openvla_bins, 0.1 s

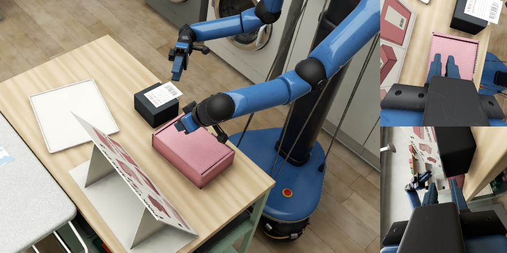R -52 -190 1645, -20 77 -61, -2 62 79, 28. L -25 -5 1375, -46 19 87, 71 -51 49, 13. Base. Camera 2072, 7 -65 -76

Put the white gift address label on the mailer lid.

127 132 125 129 129 128 76 128 128 128 128 128 128 35 128 128 128
